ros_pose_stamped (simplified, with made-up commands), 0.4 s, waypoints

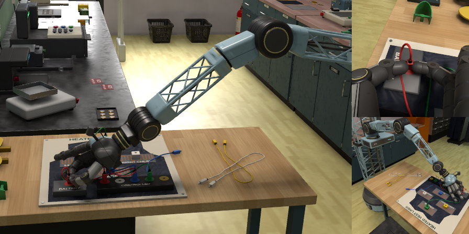R 1161 39 911, 82 9 -56, 12 -99 3, 5, tips 0 -16 157, 30 102 174, 0 13 160, -30 95 176. Base. Camera 1180 1562 1701, -20 -91 -36, -98 20 4
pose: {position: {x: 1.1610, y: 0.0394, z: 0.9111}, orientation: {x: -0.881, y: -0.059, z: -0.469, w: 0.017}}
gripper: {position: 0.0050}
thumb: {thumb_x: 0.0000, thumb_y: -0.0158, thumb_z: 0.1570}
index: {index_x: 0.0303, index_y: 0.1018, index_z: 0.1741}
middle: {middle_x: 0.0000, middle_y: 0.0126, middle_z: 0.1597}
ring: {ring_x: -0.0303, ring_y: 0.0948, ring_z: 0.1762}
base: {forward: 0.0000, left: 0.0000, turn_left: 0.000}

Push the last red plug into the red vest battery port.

pose: {position: {x: 1.1621, y: 0.0393, z: 0.9110}, orientation: {x: -0.883, y: -0.061, z: -0.465, w: 0.017}}
gripper: {position: 0.0000}
thumb: {thumb_x: 0.0000, thumb_y: -0.0178, thumb_z: 0.1572}
index: {index_x: 0.0303, index_y: 0.1216, index_z: 0.1592}
middle: {middle_x: 0.0000, middle_y: 0.0135, middle_z: 0.1589}
ring: {ring_x: -0.0303, ring_y: 0.1185, ring_z: 0.1619}
